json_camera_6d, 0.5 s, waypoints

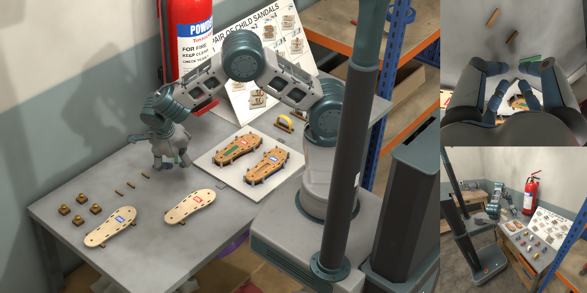R -128 34 1867, 12 48 87, 66 -69 29, 32, tips 0 -25 157, 26 0 158, 0 26 158, -26 0 158. Base. Camera 1263, 0 -77 -63
{"arm": {"position": [-0.128, 0.034, 1.867], "rotation": [-0.742, -0.537, 0.402, 0.659, -0.693, 0.290], "gripper": 0.032, "thumb": [0.000, -0.025, 0.157], "index": [0.026, 0.000, 0.158], "middle": [0.000, 0.026, 0.158], "ring": [-0.026, 0.000, 0.158]}, "base": [0.000, 0.000, 0.000]}

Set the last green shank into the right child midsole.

{"arm": {"position": [-0.127, 0.032, 1.867], "rotation": [-0.382, -0.624, 0.682, 0.922, -0.311, 0.233], "gripper": 0.029, "thumb": [0.000, -0.024, 0.157], "index": [0.025, 0.000, 0.158], "middle": [0.000, 0.026, 0.158], "ring": [-0.025, 0.000, 0.158]}, "base": [0.000, 0.000, 0.000]}
